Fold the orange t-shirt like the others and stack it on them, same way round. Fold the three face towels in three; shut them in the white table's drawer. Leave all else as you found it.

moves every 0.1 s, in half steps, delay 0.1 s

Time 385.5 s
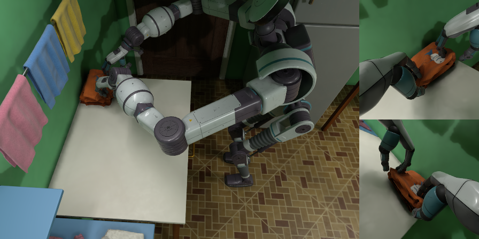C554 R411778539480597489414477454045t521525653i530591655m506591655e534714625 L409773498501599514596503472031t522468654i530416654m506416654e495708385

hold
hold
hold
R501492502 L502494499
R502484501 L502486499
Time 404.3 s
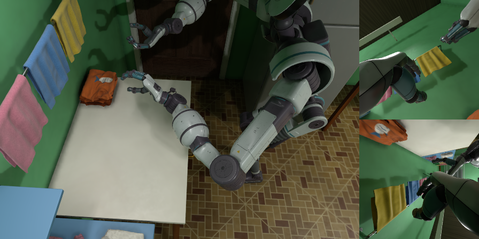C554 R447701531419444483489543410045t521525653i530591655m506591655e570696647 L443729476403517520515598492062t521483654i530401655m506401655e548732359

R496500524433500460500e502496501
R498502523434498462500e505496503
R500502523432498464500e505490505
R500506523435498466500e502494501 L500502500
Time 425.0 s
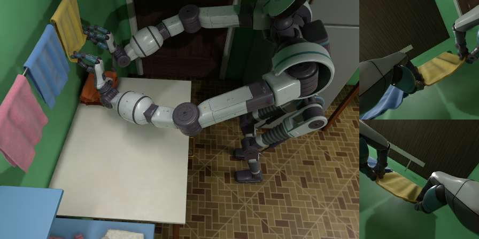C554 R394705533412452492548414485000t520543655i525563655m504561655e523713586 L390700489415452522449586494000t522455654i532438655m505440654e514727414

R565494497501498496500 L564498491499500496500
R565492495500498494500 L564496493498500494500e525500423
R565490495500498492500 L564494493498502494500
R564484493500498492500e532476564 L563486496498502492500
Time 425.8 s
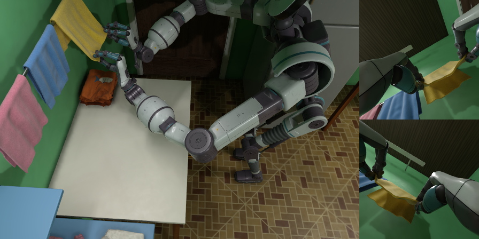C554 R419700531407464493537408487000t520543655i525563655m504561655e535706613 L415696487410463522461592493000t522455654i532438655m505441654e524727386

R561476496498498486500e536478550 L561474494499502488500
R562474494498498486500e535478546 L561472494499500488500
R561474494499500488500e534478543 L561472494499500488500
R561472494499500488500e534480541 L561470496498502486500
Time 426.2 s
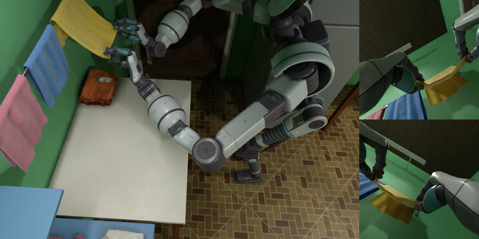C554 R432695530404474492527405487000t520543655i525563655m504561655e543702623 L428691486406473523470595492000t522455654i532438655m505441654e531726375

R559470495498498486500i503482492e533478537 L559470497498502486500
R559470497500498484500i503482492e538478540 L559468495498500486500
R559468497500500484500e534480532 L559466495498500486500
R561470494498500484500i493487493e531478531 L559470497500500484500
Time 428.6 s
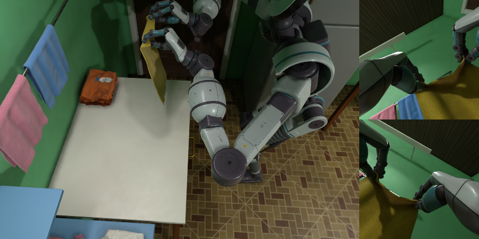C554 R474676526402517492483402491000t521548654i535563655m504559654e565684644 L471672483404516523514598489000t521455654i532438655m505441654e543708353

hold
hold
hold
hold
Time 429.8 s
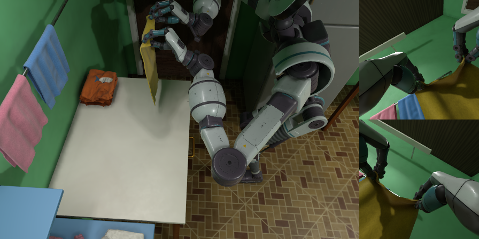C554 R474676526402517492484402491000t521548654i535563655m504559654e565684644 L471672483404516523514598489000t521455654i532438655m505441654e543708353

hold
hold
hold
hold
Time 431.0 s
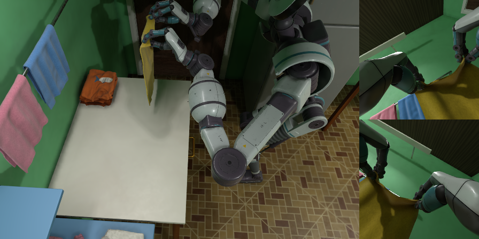C554 R474676526402517492484402491000t521548654i535563655m504559654e565684644 L471672483404516523514598489000t521455654i532438655m505441654e543708353

hold
hold
hold
hold
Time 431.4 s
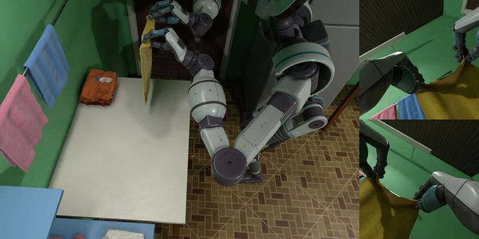C554 R474676526402517492484402491000t521548654i535563655m504559654e565684644 L471672483404516523514598489000t521455654i532438655m505441654e543708353

hold
hold
hold
hold
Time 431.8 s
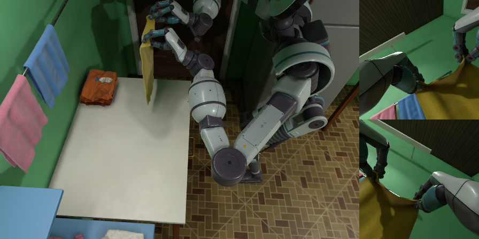C554 R474676526402517492484402491000t521548654i535563655m504559654e565684644 L471672483404516523514598489000t521455654i532438655m505441654e543708353

hold
hold
hold
hold
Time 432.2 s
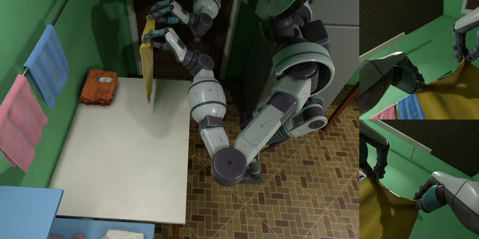C554 R474676526402517492484402491000t521548654i535563655m504559654e565684644 L471672483404516523514598489000t521455654i532438655m505441654e543708353

hold
hold
hold
hold
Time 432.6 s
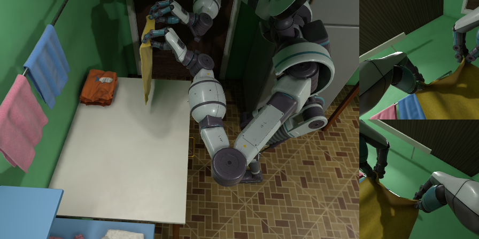C554 R474676526402517492484402491000t521548654i535563655m504559654e565684644 L471672483404516523514598489000t521455654i532438655m505441654e543708353

hold
hold
hold
hold
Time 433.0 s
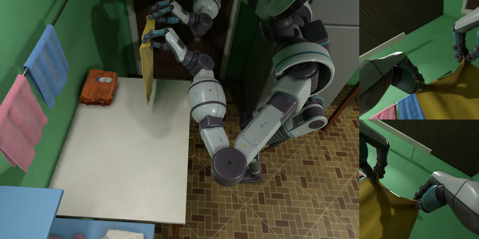C554 R474676526402517492484402491000t521548654i535563655m504559654e565684644 L471672483404516523514598489000t521455654i532438655m505441654e543708353

hold
hold
hold
hold
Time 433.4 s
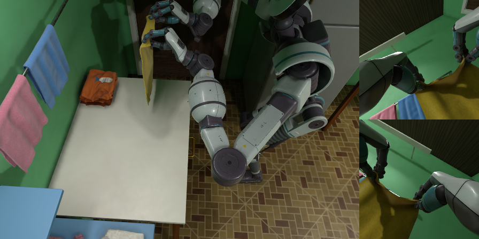C554 R474676526402517492484402491000t521548654i535563655m504559654e565684644 L471672483404516523514598489000t521455654i532438655m505441654e543708353

hold
hold
hold
hold
R494500502498500494500 L496500499498500494500
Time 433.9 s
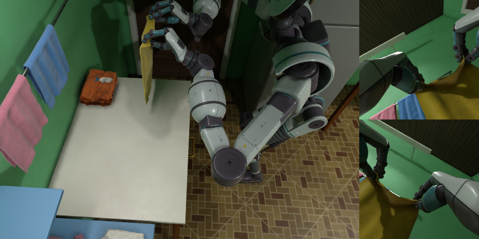C554 R474676526402517492484402491000t521548654i535563655m504559654e565684644 L471672483404516523514598489000t521455654i532438655m505441654e543708353

R490498503499500490500 L489498499499500488500
R484496502500500484500 L483496498500500484500
R478496504499500480500 L477498500499500480500
R472496505498500476500 L473498499498500476500
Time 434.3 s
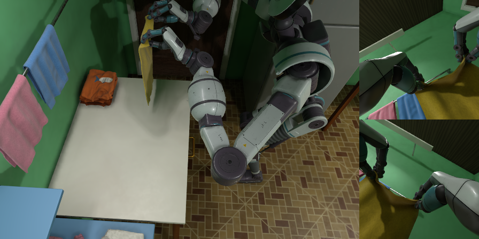C554 R472676527404526492475404491000t521548654i535562655m504559654e565681644 L468672482406525523523597488000t521455654i532438655m505441654e542705353

R470498506497500474500e502464499 L469498500497500472500
R470498506497500472500 L469498500497500472500
R468498504497500472500 L469498500497500472500e487460506
R468500504497500472500 L467500501499500471500e487460506
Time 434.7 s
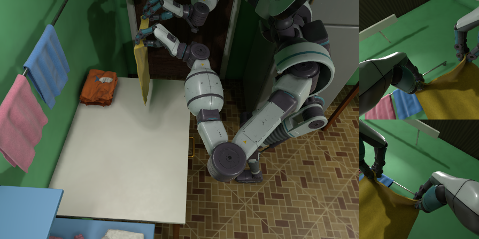C554 R466676528409541492460409493000t520548654i535562655m504559654e565676644 L462673482412541523539591486000t521455654i532438655m505441654e540700354

R466500505497500474500 L463500500499500471500
R464500505497500474500 L463502502497500472500
R462502504497500472500 L463502502497500472500
R460502505497500472500e493462489 L461502502497500474500
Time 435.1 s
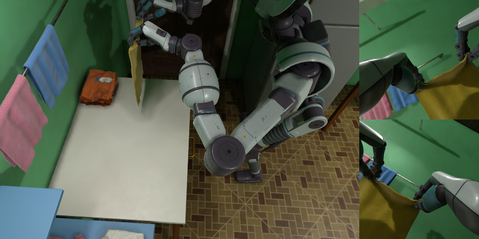C554 R458678529420559491441420495000t520548654i535562655m504559654e563669642 L454674483423560522558580485000t521455654i532438655m505441654e536691357

R460504505499498473500 L459504503500500475500
R462504504498500476500 L459506503500500475500
R462506504498500478500 L460510505498500478500e484478517
R459510503499500480500 L460510505497500480500e483476521
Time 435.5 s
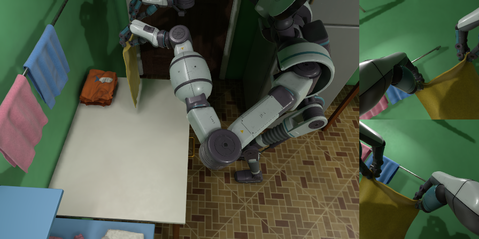C554 R451680529431572490428431496000t520548654i535562655m504559654e562664639 L447676483434572521570569484000t521455654i532438655m505441654e533688360

R458512505499500480500 L459512503499500480500e483482521
R460512505498500478500 L459512503498500478500e481482524
R460512505498500478500 L459514503498500478500
R459508503498500478500 L461510502498500476500
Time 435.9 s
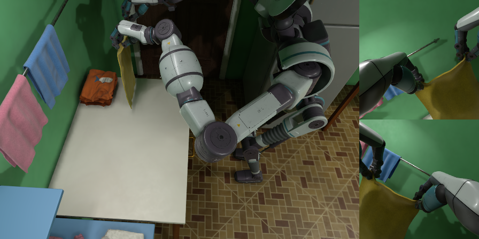C554 R443683530444582489418443496000t520548654i535562655m504559654e558660636 L439679484446582520580557483000t521455654i532438655m505441654e530684364

R461514502497500474500 L461514502497500474500
R466510503497500474500 L465508501499500473500
R470508504497500474500 L470508504499500473500
R476506502498500476500e483478476 L476506502498500476500
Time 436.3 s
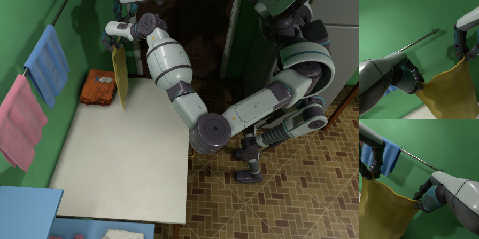C554 R435686531462591487408461497000t520548654i535562655m504559654e552656629 L431682484465592519591539482000t521455654i532438655m505441653e524680372

R480504501498500478500 L480506503498500478500e482482527
R484502502499500482500 L485504500497500482500e487482522
R490500501498500486500 L490502501498500486500e492484517
Le494494510
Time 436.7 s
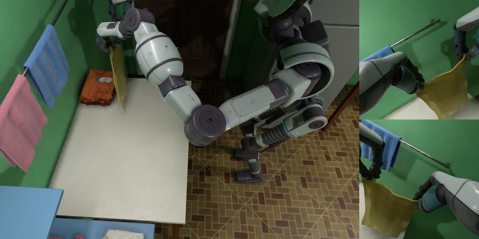C554 R432688531475596486403474497000t520548654i535562655m504559654e549653625 L428684485478596517595525481000t521455654i532438655m505441653e521678377

R500504500
L500502500
R498492501500500500500
R500500500
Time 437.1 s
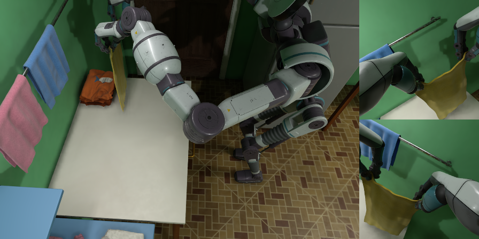C554 R431688531478596486403477497000t520548654i535562655m504559654e548653624 L427684485481597517596522481000t521455654i532438655m505441653e521677378

hold
hold
L500500500
hold
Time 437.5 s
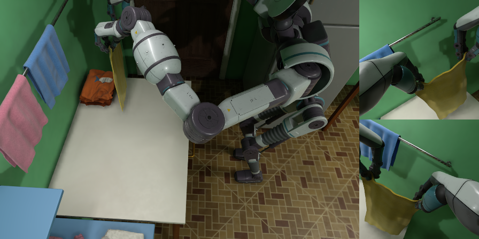C554 R431688531478597486403478497000t520548654i535562655m504559654e548653624 L427684485481597517596522481000t521455654i532438655m505441653e521677378

hold
hold
hold
hold
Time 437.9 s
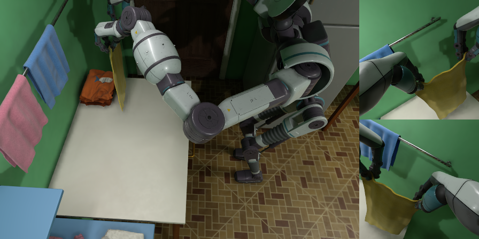C554 R431688531478597486403478497000t520548654i535562655m504559654e548653624 L427684485481597517596522481000t521455654i532438655m505441653e521677378

hold
hold
hold
hold
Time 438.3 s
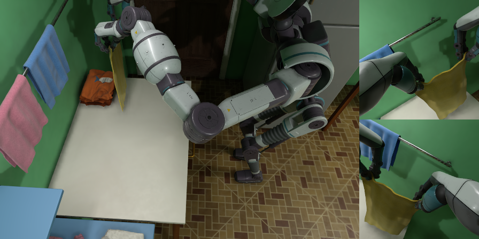C554 R431688531478597486403478497000t520548654i535562655m504559654e548653624 L427684485481597517596522481000t521455654i532438655m505441653e521677378

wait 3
R502508499 L500510500
R504520499 L502520499
R506532498 L506532498500498500500
R510538497500502500500e502508506 L510538499
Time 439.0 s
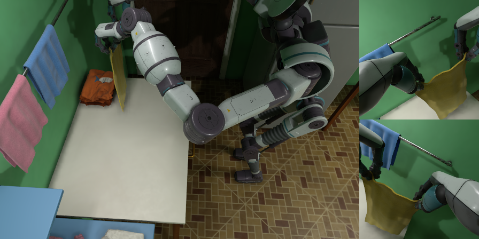C554 R432690531478597486403478497000t520548654i535562655m504559654e548655625 L427686485481597517596522482000t521455654i532438655m505441653e521679377

R518544497 L516542498
R524544498 L522542496
R531544498 L530542496499500498500
R534534497 L537536498
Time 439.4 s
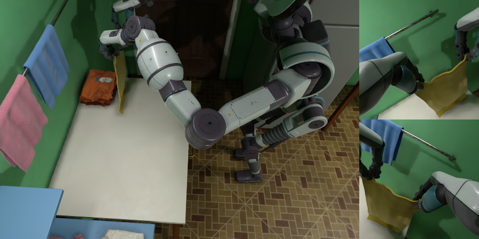C554 R436699530478597486403478498000t520548654i535562655m504559654e550658628 L431695484480597517596523482000t521455654i532438655m505441653e523683373

R539532498 L541532497
R541532497e515506519 L540530495e516508475
R540532495 L540530495
R538532496 L538532496
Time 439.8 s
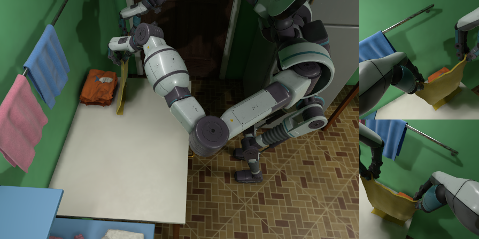C554 R444706530478596486403477498000t520548654i535562655m504559654e553660631 L439702484480597517596522482000t521455654i532438655m505441653e526686369

R537536498 L538536496
R534536497501500498500 L537536498
R536538497 L537536498499500496500
R536538497501500496500e509512512 L536536497
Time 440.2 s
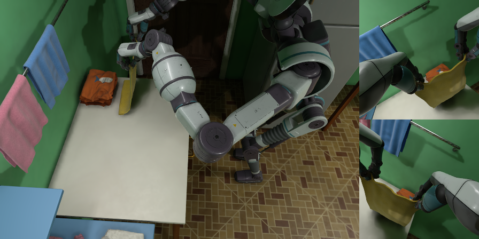C554 R452713529478597486403478498000t520548654i535562655m504559654e555664634 L447709483481597517596522482000t521455654i532438655m505441653e529690365

R536536497e512508513 L536534497501500496500
R534534497499500496500e508508508 L536536497501500496500
R536538497499500496500e509514510 L536538497499500496500
R534536497499500496500e509512510 L535534499499500496500
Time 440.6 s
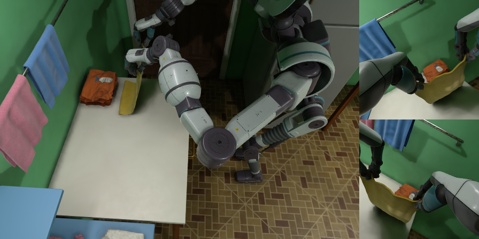C554 R460721528480597486402480498000t520548654i535562655m504559654e557666636 L455717482483597517596520483000t521455654i532438655m505441653e532693362

R535536499501500496500 L537534498498500494500
R536536497500500494500 L536536497
R536538497 L536538497501500496500
R534536497499500496500 L534536497501502496500e513508486
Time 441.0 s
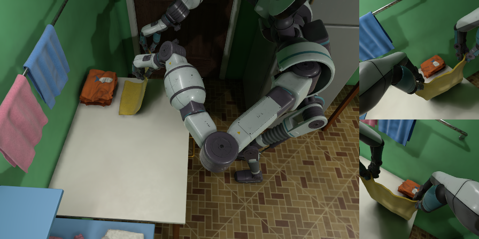C554 R466728528483597486402482498000t520548654i535562655m504559654e558668638 L462724482485598517597518483000t521455654i532438655m505441653e534695360

R534536497501498496500 L534534497498500494500
R536536497500500494500 L536534497498500494500
R534536497e506506507 L536536497
R534538497499500496500 L536536497501500496500
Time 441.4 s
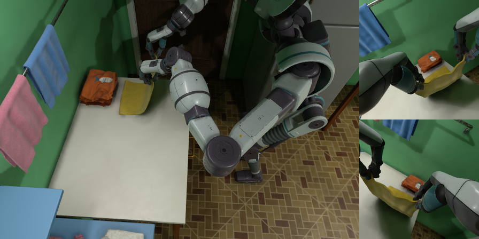C554 R475736527486598486401486498000t520548654i535562655m504559654e560672640 L470732481489598516597514482000t521455654i532438655m505441653e537698357

R536536497498500494500 L536536497500500494500
R536538497500500494500 L536538497498500494500
R534536497500500494500 L534536497498500494500
R534538497500500494500 L535536499498500494500
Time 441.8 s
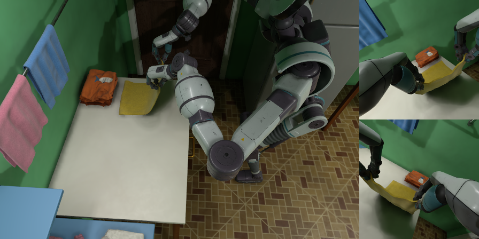C554 R482743527489598485401488498000t520548654i535562655m504559654e561675641 L477739480491598517598512482000t521455654i532438655m505441653e539701355

R534536497498500494500 L534536497500500494500
R534536497498500494500e506512507 L536538497500500494500
R535536499500500494500e503508503 L534536497498500494500e508506492
R534536497500500494500e500510500 L534534497498500492500
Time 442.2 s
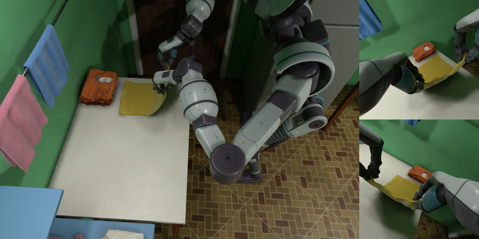C554 R490751526493599485400493498000t520548654i535562655m504559654e562679642 L486748480496599516598507482000t521455654i532438655m505441653e542704353

R532534498500500494500 L532532498
R529532499500500494500 L531532498500500494500
R524524498 L524524498500500494500
R518520497499498496500 L518518499
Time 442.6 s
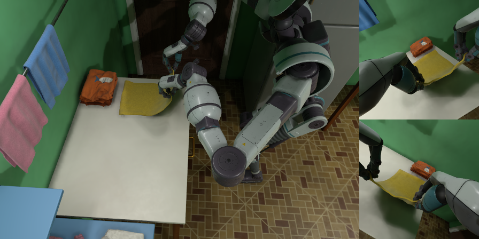C554 R497758526497599485400497498000t520548654i535562655m504559654e562682642 L492754479500599516598503482000t521455654i532438655m505441653e544707352

R510510497 L510510499
R502504499499500498500
hold
hold
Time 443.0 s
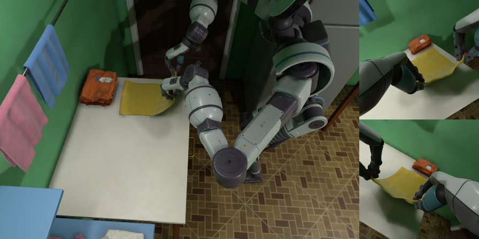C554 R499760525498599485400498498000t520548654i535562655m504559654e562683642 L494756479501599516598502482000t521455654i532438655m505441653e544707352

hold
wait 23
R504500501499500498500 L504500499499502498500
R510500499 L510500499499502496500
R516500500501500496500 L516500500498500494500
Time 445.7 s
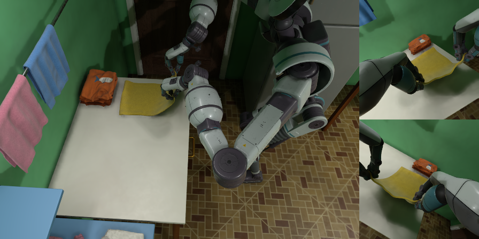C554 R499760525499599484400499498000t520548654i535562655m504559654e563683643 L495756479502599516598501482000t521455654i532438655m505441653e544707352

R522500498500500494500 L520500499498500494500
R524498498500500492500 L524500498500500492500
R524500498498500492500e505490503 L526500497500500492500
R523500500498500492500 L525498500500500492500
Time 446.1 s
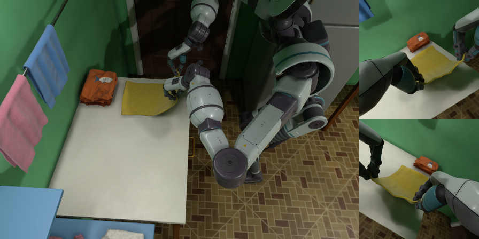C554 R504760525504599484400503498000t520548654i535562655m504559654e563682643 L500756479507599515598496482000t521455654i532438655m505441653e545707351

R523500500500500492500 L523498500498502492500
R518500499500500494500 L518500499498502494500
R512500499499500496500 L512500499499500496500
R506500498499500496500
